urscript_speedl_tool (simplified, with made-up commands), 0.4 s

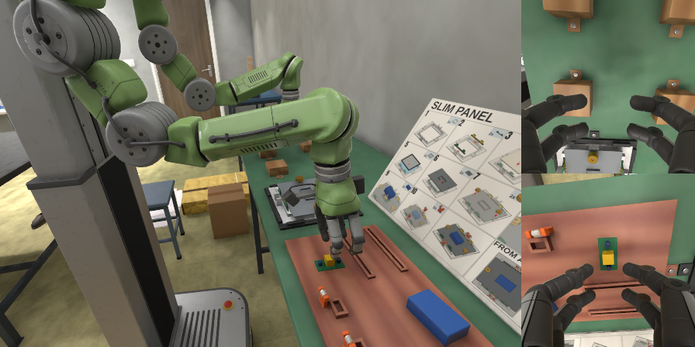R 126 354 415, 12 99 1, -10 0 99, 34, tips 18 -25 146, 18 25 146, -18 25 147, -18 -25 146. L 92 312 941, 0 100 0, 98 0 20, 45, tips 19 30 130, 18 -30 130, -18 -30 130, -18 30 130. Base. Camera 411, -3 42 91, 100 8 0

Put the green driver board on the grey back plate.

right: speedl(in_tool([0.007, 0.005, 0.060, -0.02, -0.01, -0.04]), a=5)
right: rq_move(186)
right: set_thumb([0.000, 0.000, 0.000])
right: set_index([0.000, 0.000, 0.000])
right: set_middle([0.000, 0.000, 0.000])
right: set_ring([0.000, 0.000, 0.000])
left: speedl(in_tool([0.000, 0.000, 0.000, 0.00, 0.00, 0.00]), a=5)
left: rq_move(165)
left: set_thumb([0.000, 0.000, 0.000])
left: set_index([0.000, 0.000, 0.000])
left: set_middle([0.000, 0.000, 0.000])
left: set_ring([0.000, 0.000, 0.000])
set_base([0.000, 0.000, 0.000])
